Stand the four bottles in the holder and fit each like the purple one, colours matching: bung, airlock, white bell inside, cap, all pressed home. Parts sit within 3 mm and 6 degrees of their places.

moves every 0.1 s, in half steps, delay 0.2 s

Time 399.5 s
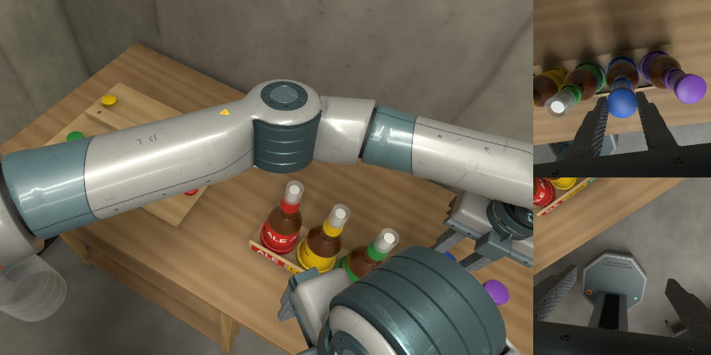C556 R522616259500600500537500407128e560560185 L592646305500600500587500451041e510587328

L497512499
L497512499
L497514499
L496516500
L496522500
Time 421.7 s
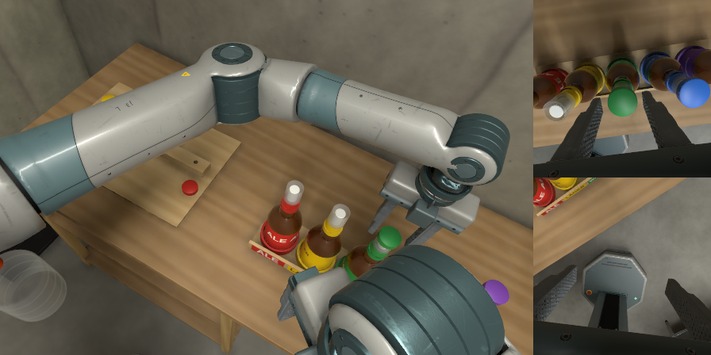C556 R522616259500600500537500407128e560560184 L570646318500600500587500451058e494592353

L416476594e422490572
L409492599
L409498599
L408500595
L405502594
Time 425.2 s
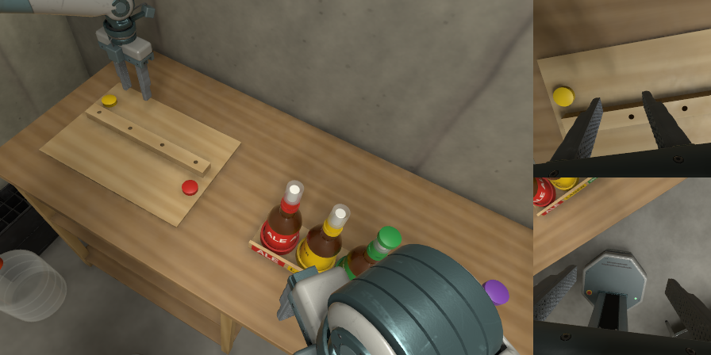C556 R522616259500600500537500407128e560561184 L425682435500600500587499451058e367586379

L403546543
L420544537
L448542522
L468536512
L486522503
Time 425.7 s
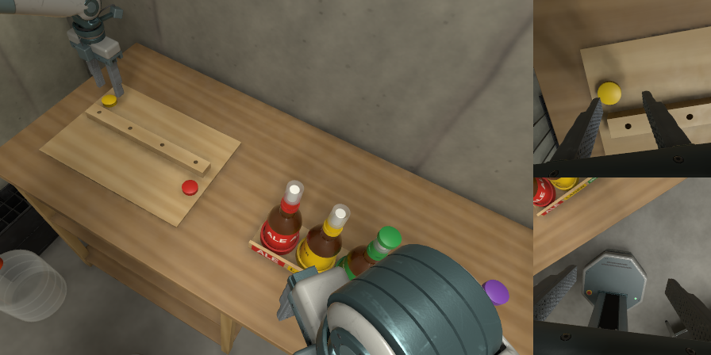C556 R522616259500600500537500407128e560561184 L403693446501600500587499451058e367586379

hold
L499500498
hold
hold
hold
hold
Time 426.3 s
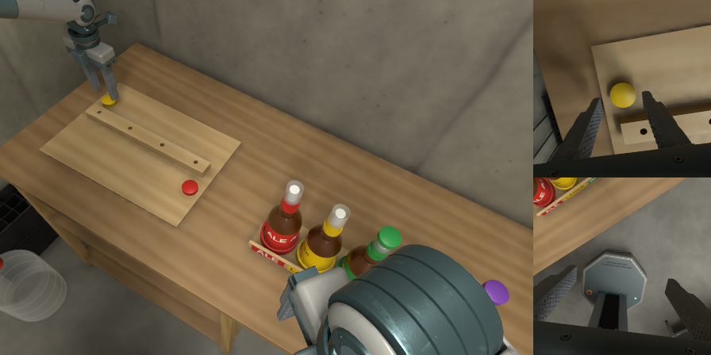C556 R522616259500600500537500407128e560561184 L399698448500600500587500451058e369588379

L500496496
L502496495
hold
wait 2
L499514498
L499530498
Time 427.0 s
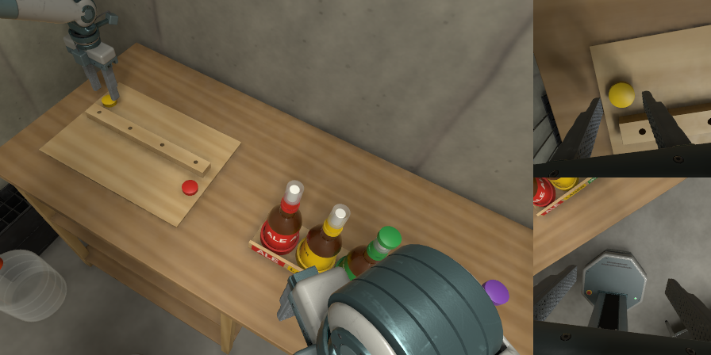C556 R522616259500600500537500407128e560561184 L400698447500600500587500451058e369588379

L499542498
L497542499
L497530499
L499516498500500500500
L499504496
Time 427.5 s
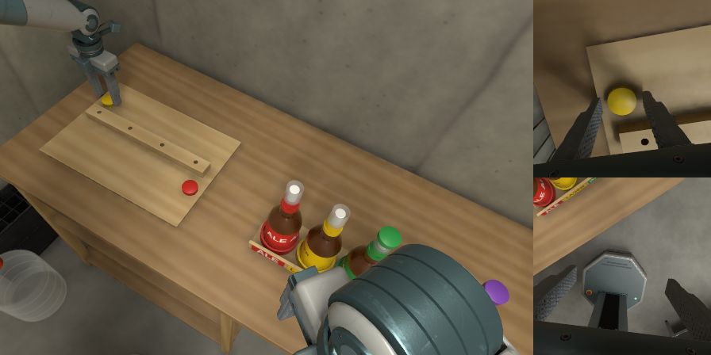C556 R522616259500600500537500407128e560561184 L400705448500600500587500451058e372590381

hold
L499498496
L499498498500500500460
L499498498500500500460
L499496498500500500460
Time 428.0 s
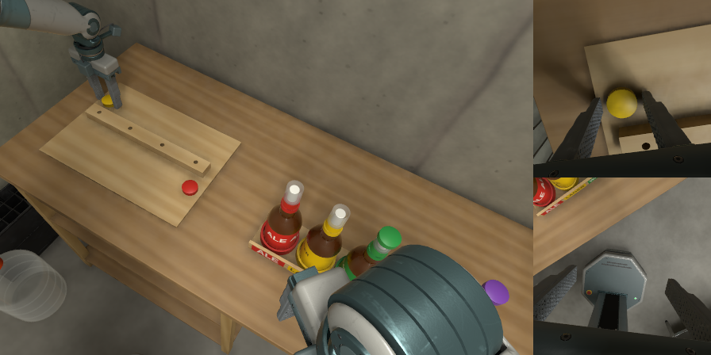C556 R522616259500600500537500407128e560561184 L400707447500600500587500451055e373591381

hold
L499494496
L499482496
L499466496
L499446498
L499436498
L499440498
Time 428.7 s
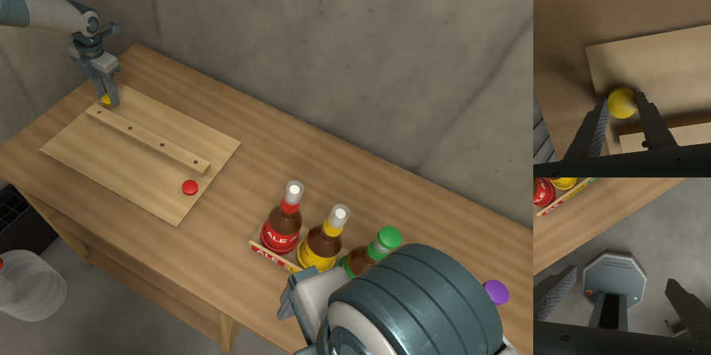C556 R522616259500600500537500407128e560561184 L400705447500600500587500451041e372590381

L499452496
L499472496
hold
L499494498
L499496498
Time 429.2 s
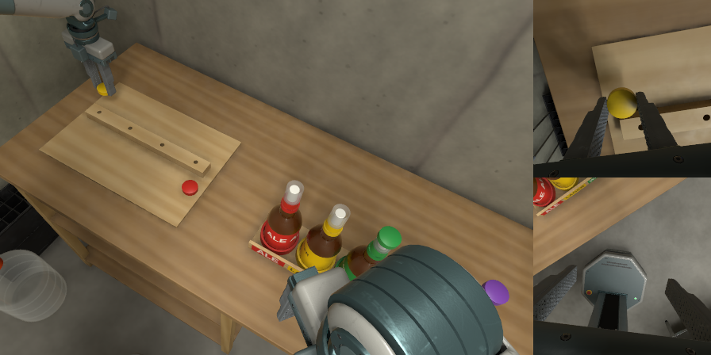C556 R522616259500600500537500407128e560561184 L400694447500600500587500451041e368586379

hold
hold
L513482484
L534468470
L561454447e477492490
L583450430
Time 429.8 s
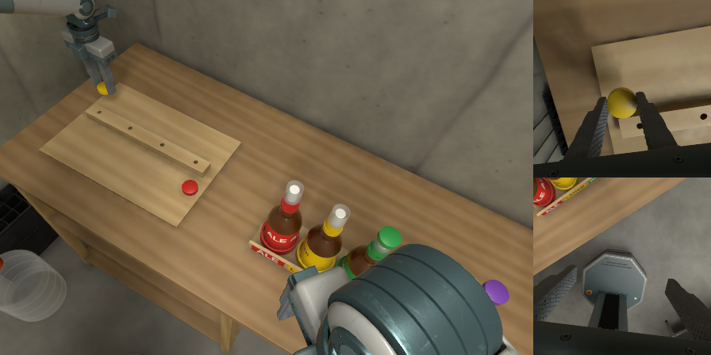C556 R522616259500600500537500407128e560561184 L401693447500600500587500451041e367586379

L597448418
L602452414
L604454414
L604454414
L604454414
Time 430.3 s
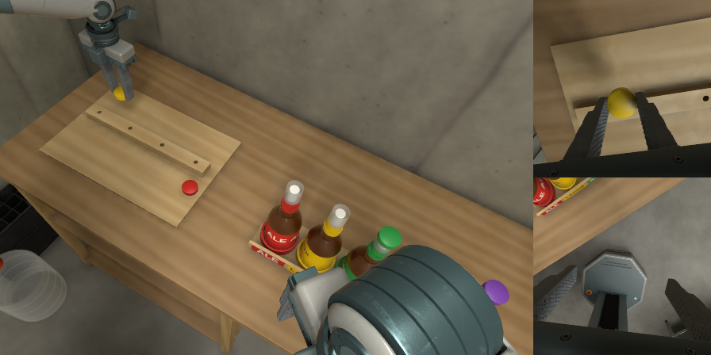C556 R522616259500600500537500407128e560561184 L420683432500600501587501451041e362583376

L604454414
L604456414
L604456414
L602456414
L604456414
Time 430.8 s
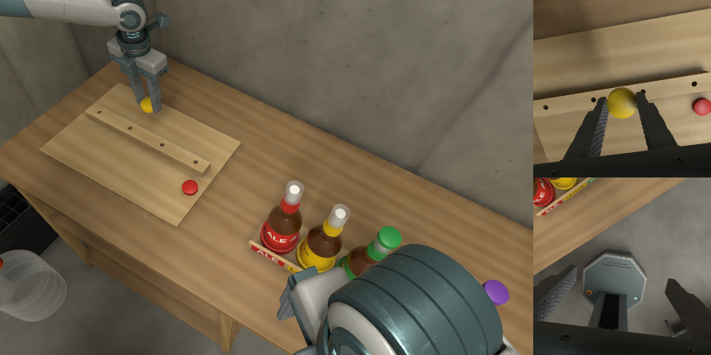C556 R522616259500600500537500407128e560561184 L442674414500600500587500451041e366584378

L604456414
L604456414
L602454414
L602454414
L602454414e605524524
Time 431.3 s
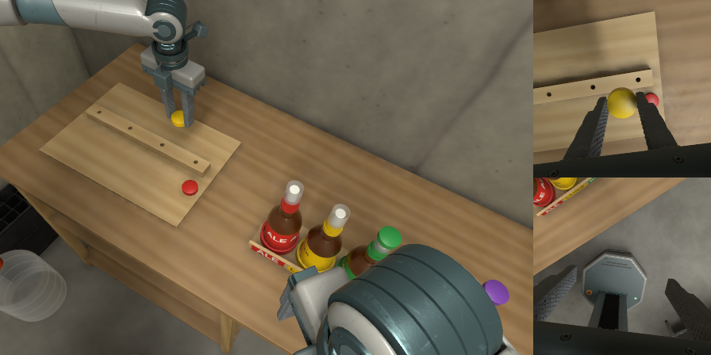C556 R522616259500600500537500407128e560561184 L465665396500600500587500451041e379589383

L604456414e610520520
L604454414e622512516
L604456414
L604454414
L602456414
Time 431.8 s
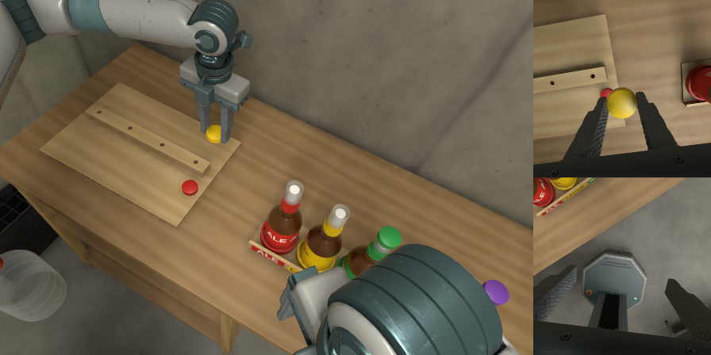C556 R522616259500600500537500407128e560560184 L488655378500600500587500451041e401593388

L602454414
L602456414
L603458412
L605464411
L605470411
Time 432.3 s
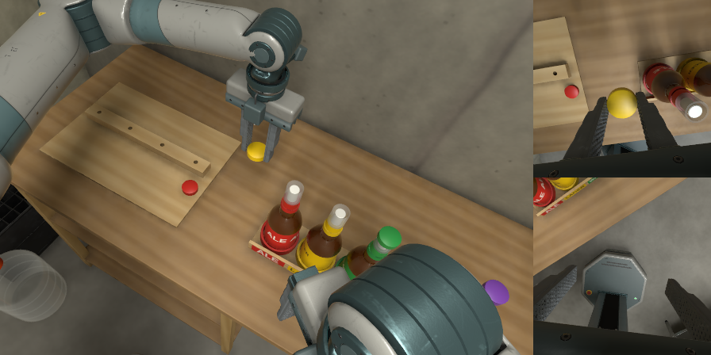C556 R522616259500600500537500407128e560560184 L510646361500600500587500451041e428595388

L607476410e630486455
Re501502502 L607484410e624468449
L605486411e620466444
L596490419e605476445
L581496431
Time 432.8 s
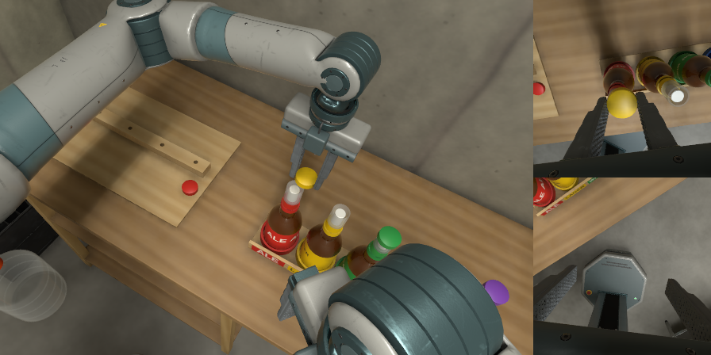C556 R522616259500600500537500407128e560560184 L534641342499600500587501451041e457592380

L558504450
L537512467
L518510480
hold
hold
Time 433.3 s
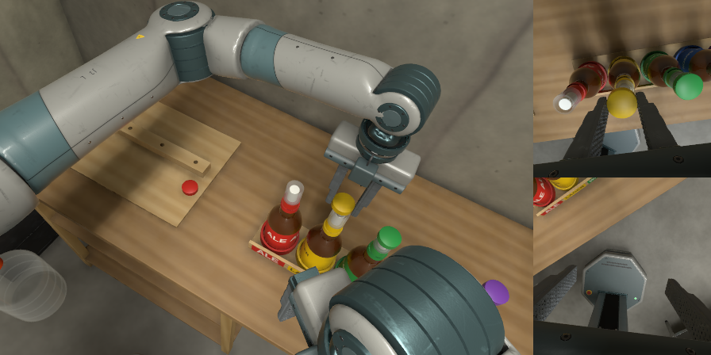C556 R522616259500600500537500407128e560560185 L548642330500600500587500451041e474589370

hold
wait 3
L497502499
L497506499
L499510498
L499510498
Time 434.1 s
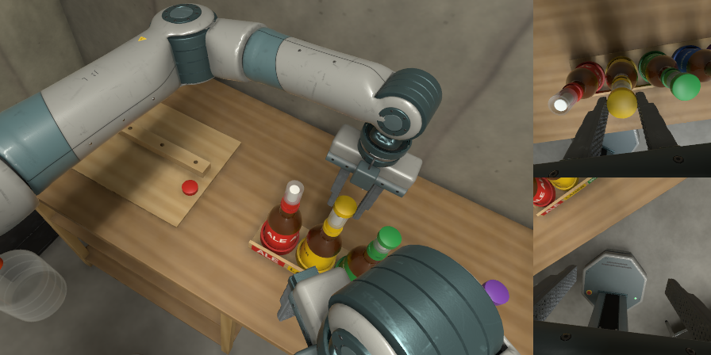C556 R522616259500600500537500407128e560560184 L549642330500600500587500451041e475590370

L499512498
L497512499
L497512497
L497512497
L499512496
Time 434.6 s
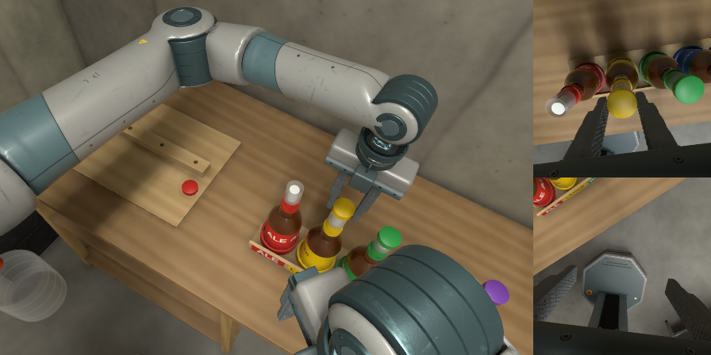C556 R522616259500600500537500407128e560560184 L549645330500600500587500451041e475591370

L499512498
L499512498
L499512498
L499512496
L499514496
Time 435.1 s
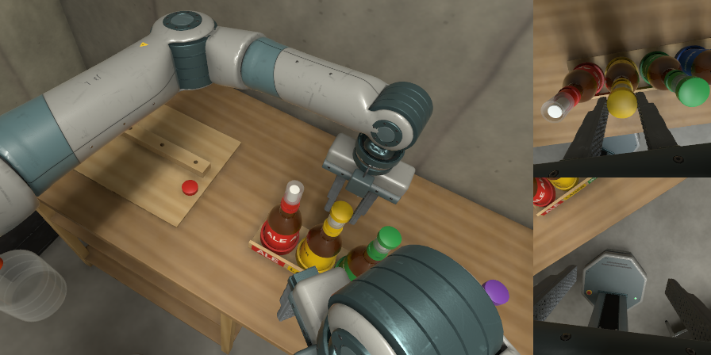C556 R522616259500600500537500407128e560560184 L549648330500600500587500451041e475593370

L499520496
L499524498
L499528498
L499532498
L499538498
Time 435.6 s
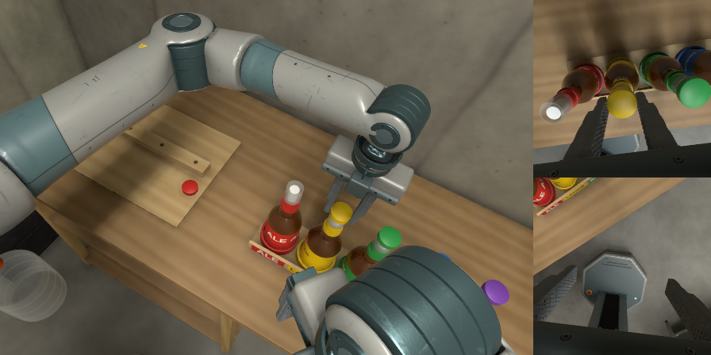C556 R522616259500600500537500407128e560560185 L549649330500600500587500451041e475594370

L497542497
L500500500
hold
hold
hold
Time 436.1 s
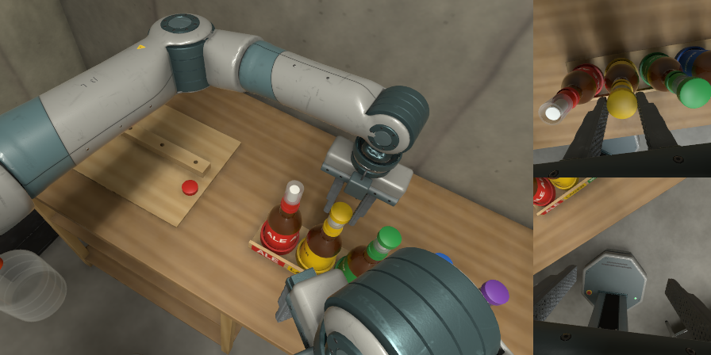C556 R522616259500600500537500407128e560561184 L549649330501600500587499451041e475594370

hold
hold
L496496495
R499500498 L496492495
hold
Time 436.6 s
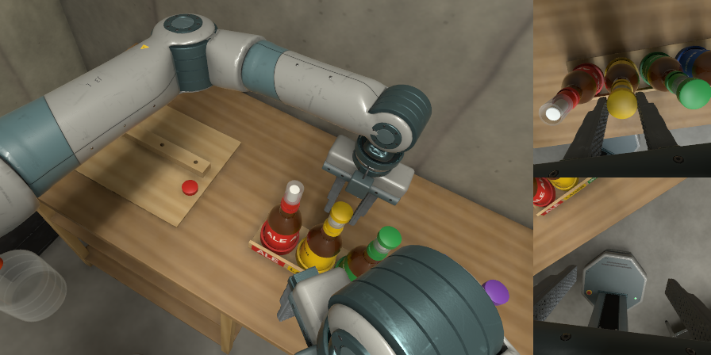C556 R522616259500600500537500407128e560560184 L549649330500600500587500451041e475594370

L499490496
hold
hold
L499492496
L499496496
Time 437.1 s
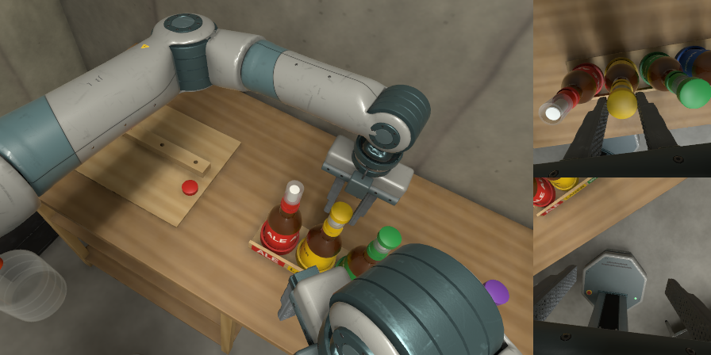C556 R522616259500600500537500407128e560560184 L549649330500600500587500451041e474594370

L499498496502500499517
L497498497
hold
hold
hold
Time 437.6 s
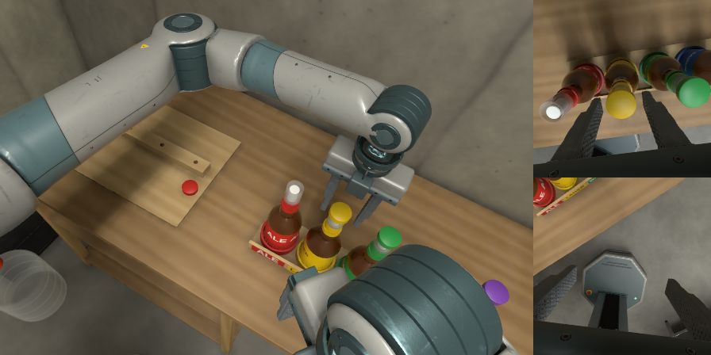C556 R522616259500600500537500407128e560560185 L549649330500600500587500451058e475594370

L499500498
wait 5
L497498497
hold
hold
L497498499
hold
hold
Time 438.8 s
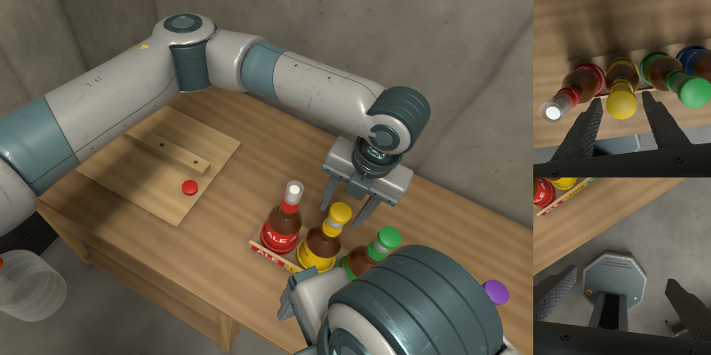C556 R522616259500600500537500407128e560560184 L549649330500600500587500451058e475594370

L497474497
L488450496
L461432498500500500500
L426434502
L396454507
L379474514e414490550
